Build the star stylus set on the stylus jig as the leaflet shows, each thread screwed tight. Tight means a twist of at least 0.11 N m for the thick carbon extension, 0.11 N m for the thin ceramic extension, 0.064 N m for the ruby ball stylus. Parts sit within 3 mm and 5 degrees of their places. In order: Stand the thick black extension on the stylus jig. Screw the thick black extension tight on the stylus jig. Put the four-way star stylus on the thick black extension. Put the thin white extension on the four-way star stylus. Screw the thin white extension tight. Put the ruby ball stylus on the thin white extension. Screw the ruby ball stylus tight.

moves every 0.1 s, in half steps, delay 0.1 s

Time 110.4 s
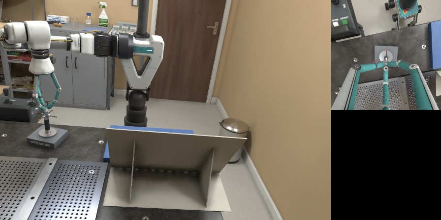C527 R395633492500600500579500439011t500489699i511505699m489506699e342587558

R501496503500362500500t500497500i503502500m497502500
R501496503500356500500t500497500i502501500m498501500
R503496503499354502500t500497500i502501500m498501500
R503494503499354502500t500497500
R504494501500352500500i501501501m499501501
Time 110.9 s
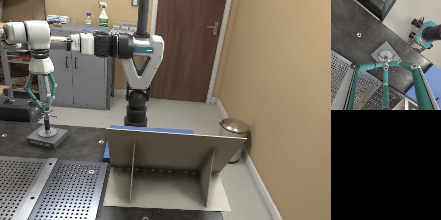C527 R395632492500600500599500515018t500485699i514508699m486508699e342587557

R502496501500352500500i501501501
R502496501500352500500
R501496503500354500500
R503496503500354500500
R501496503500354500500
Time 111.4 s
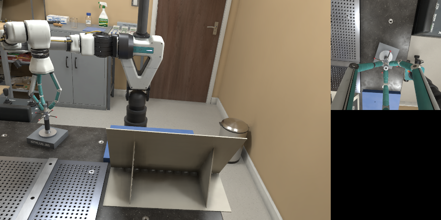C527 R395632492500600500537500593022t500482699i515509700m485509700e342588557

R501494503500354500500
R501494503500352500500
R503496503500352500500
R503496503498352499500
R503496503498354499500
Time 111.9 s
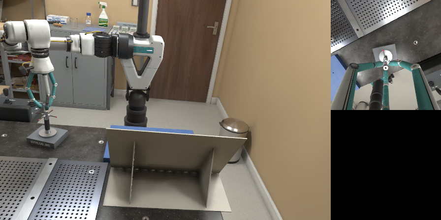C527 R395631492500600500432500573022t500482699i515509700m485509700e343589556

R501496503500354500500
R502494501500354500500
R502494501500352500500
R501494503500352500500
R501496503500354500500
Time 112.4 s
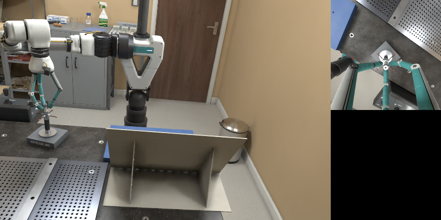C527 R395631492500600500402500480022t500482699i515509700m485509700e343589556

R503496503499354502500
R504496501500354500500
R503494503500352500500
R501496503500352500500e495484509
R501496503500360500500t500502501i497498500m503498500
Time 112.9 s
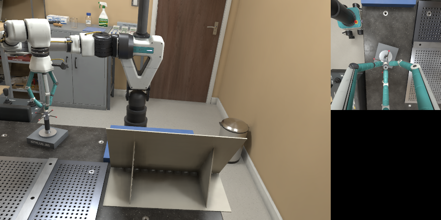C527 R395631492500600500467500406022t500482699i515509700m485509700e343590556

R501496503500396500500t500507501i495497500m505497500
R503496503500436500500t500504500
Rt500506500i495497500m505497500
Rt500504498i495497498m505497498
Rt500508497i491494496m510495496
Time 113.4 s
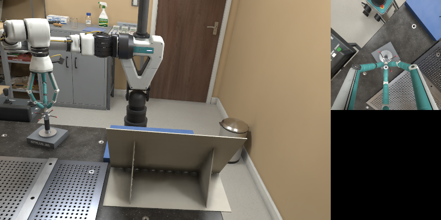C527 R395631492500600500533500406012t500487700i511507700m489506700e343588557

Rt500511495i486491493m515492493
Rt500511496
hold
R501496503500524500500i487492495
R501496503500568500500
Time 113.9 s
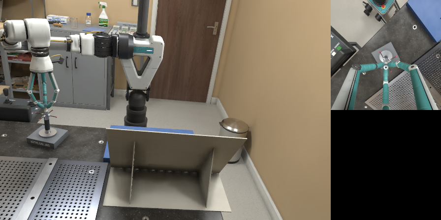C527 R395631492500600500534500406008t500489699i509506699m490505699e343588557

R501496503500608500500
R503496503500632500500
R503496503500642500500
R504496501499646502500i485493494m512491495
R502496501499646502500
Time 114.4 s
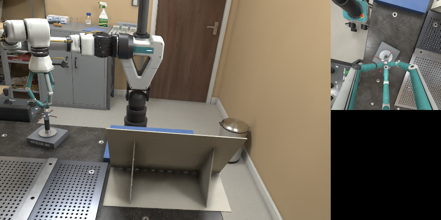C527 R395631492500600500477500403008t500490699i510505699m491506699e343588557

R502496501500646500500e495496507
R501496503498646499500
R501496503498648499500
R503496503500648500500i486494495
R501496503500648500500
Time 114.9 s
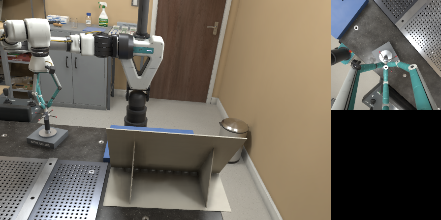C527 R395631492500600500402500479008t500489699i510505699m491505699e343588557

R501496503500646500500
R501496503500646500500
R501496503500646500500
R501496503500646500500
R503496503499648502500e495494507
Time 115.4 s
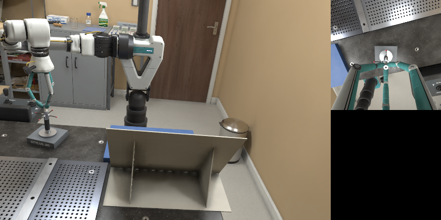C527 R395631492500600500431500573008t500489699i509506699m491505699e343588557

R503496503499648502500
R501496503500648500500
R501498503500646500500t500510497i485494494m513491494
R501496503500646500500
R503496503500646500500
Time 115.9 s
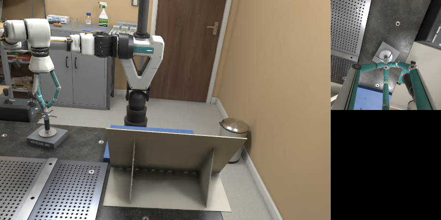C527 R395631492500600500517500599008t500490699i509506699m491506699e342587557

R503496503500646500500
R503496503500646500500
R501496503500648500500
R501496503500648500500
R501496503500648500500e495496507
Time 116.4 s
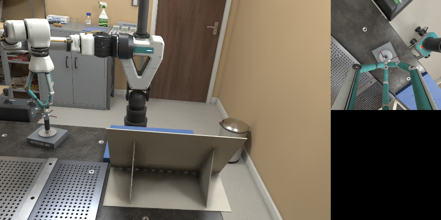C527 R395631492500600500596500527008t500490699i509506699m490505699e343588557

R503496503500646500500
R503496503500624500500t500505498i493497497m507495497
R503496503500584500500t500499500i500499500m500500501
R501496503500522500500i501500500m499500500
R501496503500452500500t500499500i501501500m499501500
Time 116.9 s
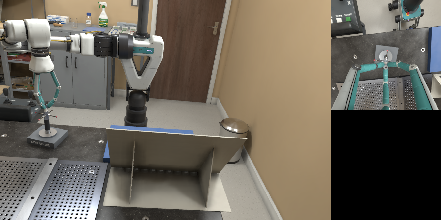C527 R395631492500600500580500440010t500489699i510506699m490506700e342587557

R501498503500398500500t500498500i501502500m498501499
R504498501500368500500t500497500i502502500m498501500
R504498501499358502500t500495500i504502500m496502500
R504498501499354502500
R501498503500354500500e495496509
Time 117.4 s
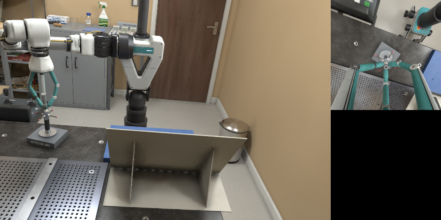C527 R395631492500600500600500496018t500485699i513509700m487508700e343588557

R501496503500354500500i501500500
R501496503500354500500
R503496503500352500500
R503498503500352500500
R503498503500352500500
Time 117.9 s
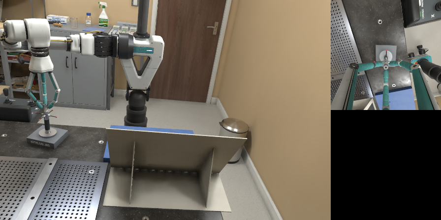C527 R395631492500600500555500583022t500482699i515509700m485509700e343587557

R501498503500354500500
R501496503500354500500
R502496501500354500500
R503496503498352499500e498500506
R503498503498352499500
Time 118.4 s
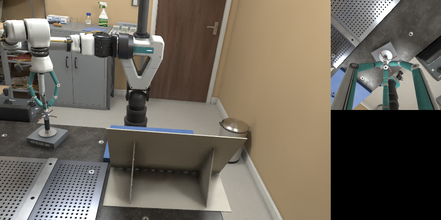C527 R395631492500600500457500590022t500482699i515509700m485509700e343588556

R501498503500352500500
R501498503500354500500
R502498501500354500500
R504496501500354500500e496494505
R503496503500354500500
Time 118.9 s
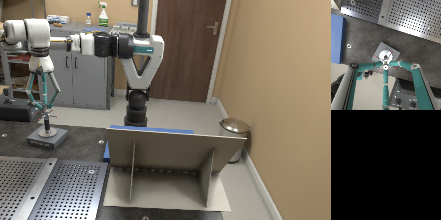C527 R395631492500600500402500520022t500482699i515509700m485509700e343588556

R501496503500352500500
R501498503500352500500
R501498503500352500500
R503498503500354500500
R503496503500354500500
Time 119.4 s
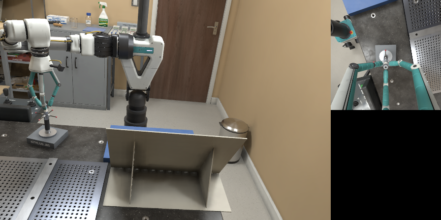C527 R395631492500600500440500420022t500482699i515509700m485509700e343588557

R503496503500354500500
R501496503500376500500t500504501i495497500m505497500
R502498501500416500500
R502498501500454500500t500505500i495497500m505497500
Ri499499500m501500500
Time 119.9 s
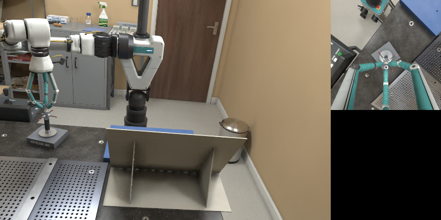C527 R395631492500600500527500404015t500486700i512507700m488507700e343589556

Rt500505498i494496498m506497498
Rt500509496i489493495m511494495
Rt500508497i490494496m510494496
hold
R503496503499508502500i490494496
R503496503499546502500
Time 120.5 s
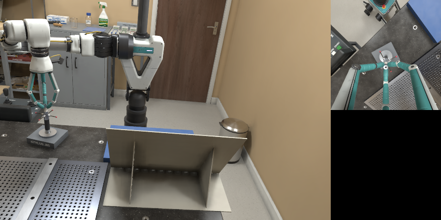C527 R395631492500600500535500406009t500489699i510506699m491505699e343589556

R503496503500590500500m510495496e495494509
R501496503498624499500i489494496m510494496
R501496503498640499500
R503496503500644500500t500509497i487494495m511493495
R503496503500646500500t500510497i486493494m512492495
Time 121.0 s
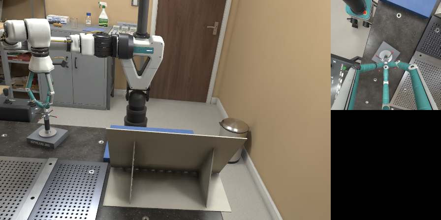C527 R395631492500600500487500401009t500489699i510505699m491506699e343588557

R501496503500646500500
R501496503500646500500t500509497
R501496503498648499500
R503496503498648499500
R503496503500648500500e495496509
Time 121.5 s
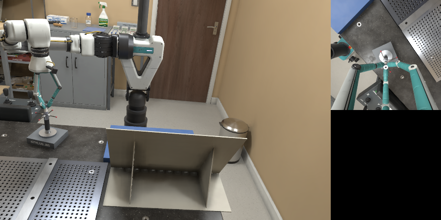C527 R395631492500600500405500468009t500489699i509506699m491505699e343588556

R503496503500646500500
R502496501500646500500
R501496503500648500500
R501496503500648500500
R501496503500648500500
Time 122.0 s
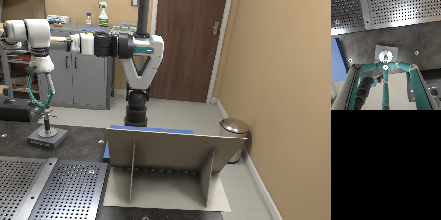C527 R395631492500600500418500557009t500489699i509506699m491505699e343588557

R503496503500646500500
R503496503500646500500
R503496503500648500500
R501496503500648500500e495496507
R501496503500648500500
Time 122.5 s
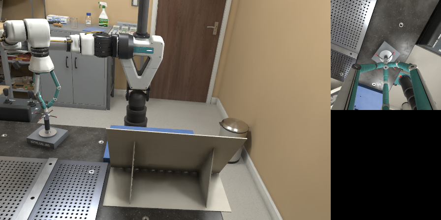C527 R395631492500600500517500599009t500489699i509506699m491505699e342588557

R501496503500646500500
R501498503500646500500
R501496503500648500500
R501496503500648500500
R503496503500648500500
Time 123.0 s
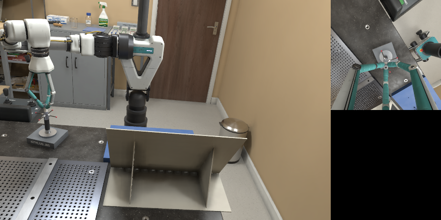C527 R395631492500600500593500536009t500489699i509506699m490505699e342588557

R503496503500646500500
R501496503500640500500t500507498i490494496m510494496e499498502
R501496503500606500500t500502499i497498499m503498499
R501496503500558500500t500499500i501500500m499500500
R501498503500484500500t500499500i501501500m499500500
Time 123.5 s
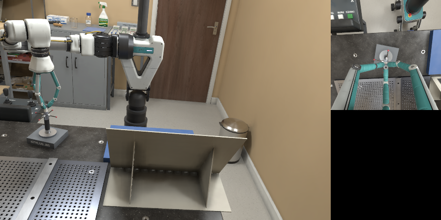C527 R395631492500600500583500444009t500489699i510506699m490506699e342588557

R501498503500422500500t500498500i501501500m498501500
R503498503500380500500t500498500i501501500m498501500
R503496503500362500500t500497500i503501500m497502500
R504496501500356500500i503502500e496496505
R504496501499354502500t500498500m498501500
